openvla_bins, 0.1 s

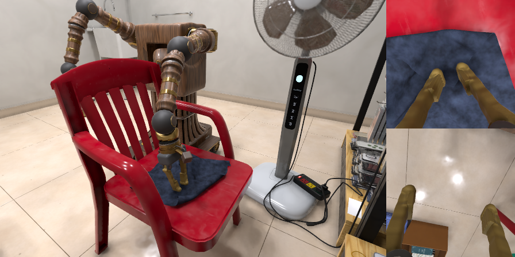R -577 -83 1066, 0 91 42, 83 23 -50, 100. L -42 177 671, 21 94 28, -60 35 -73, 20. Camera 826, 0 -91 -42

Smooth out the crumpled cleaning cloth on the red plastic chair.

128 128 128 128 128 128 255 128 129 128 128 128 128 71
